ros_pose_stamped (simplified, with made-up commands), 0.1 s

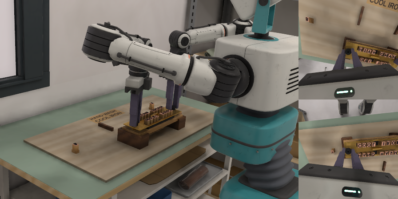R 426 -85 91, 0 0 -100, 16 99 0, 24. L 407 148 92, 0 0 -100, 44 -90 0, 25. Base. Camera -451 1110 615, 61 -73 -32, -75 -66 8
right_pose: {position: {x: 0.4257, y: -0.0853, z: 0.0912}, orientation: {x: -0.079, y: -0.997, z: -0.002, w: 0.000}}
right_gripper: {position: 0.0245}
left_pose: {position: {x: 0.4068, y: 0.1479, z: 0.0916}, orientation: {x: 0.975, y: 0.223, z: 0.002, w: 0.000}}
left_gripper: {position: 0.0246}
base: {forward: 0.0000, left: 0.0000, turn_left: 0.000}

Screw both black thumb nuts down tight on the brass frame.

right_pose: {position: {x: 0.4252, y: -0.0852, z: 0.0907}, orientation: {x: -0.328, y: -0.945, z: -0.001, w: 0.000}}
right_gripper: {position: 0.0127}
left_pose: {position: {x: 0.4069, y: 0.1480, z: 0.0916}, orientation: {x: 0.999, y: -0.033, z: 0.000, w: 0.000}}
left_gripper: {position: 0.0135}
base: {forward: 0.0000, left: 0.0001, turn_left: 0.000}
